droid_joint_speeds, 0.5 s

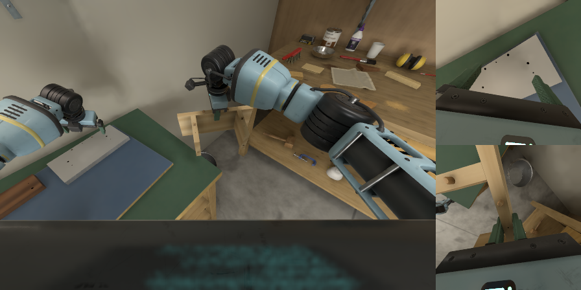R joints 90 2 -76 58 -112 89 -47, 580 6 185, 18 4 -98, 97 18 18, 18. L joints 69 53 -58 71 46 -80 27, 570 538 113, 27 37 -89, 24 -92 -31, 110. Torso joints 511. Base. Head 0 50. Camera 98 0 582, 64 0 -77, 0 -100 0

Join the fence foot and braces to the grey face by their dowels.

[0.00, 0.00, 0.00, 0.00, 0.00, 0.00, 0.00, 0.99, -0.17, -0.11, 0.25, -0.41, -0.27, 0.32, 1.09, 0.00, 0.000, 0.000, 0.000, 0.000, 0.00, 0.00]
